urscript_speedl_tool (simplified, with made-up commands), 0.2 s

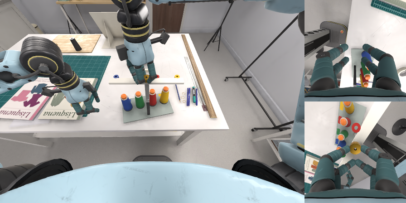R -36 251 254, 0 100 0, 51 0 -86, 20, tips 18 -18 130, 19 19 131, -19 6 127, -19 -6 127. L -247 362 212, 0 100 1, -22 0 97, 32, tips 19 24 131, 19 -24 131, -19 -24 131, -19 24 131. Base. Head 0 57. Camera 558, 0 84 54, 100 0 0

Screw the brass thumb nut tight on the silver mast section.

right: speedl(in_tool([0.007, -0.032, 0.001, -0.01, -0.04, 2.09]), a=5)
right: rq_move(243)
right: set_thumb([0.000, 0.000, 0.000])
right: set_index([0.000, 0.000, 0.000])
right: set_middle([0.000, 0.000, 0.000])
right: set_ring([0.000, 0.000, 0.000])
left: speedl(in_tool([0.000, 0.000, 0.000, 0.00, 0.00, 0.00]), a=5)
left: rq_move(182)
left: set_thumb([0.000, 0.000, 0.000])
left: set_index([0.000, 0.000, 0.000])
left: set_middle([0.000, 0.000, 0.000])
left: set_ring([0.000, 0.000, 0.000])
set_base([0.000, 0.000, 0.00])
set_head([0.00, 0.00])
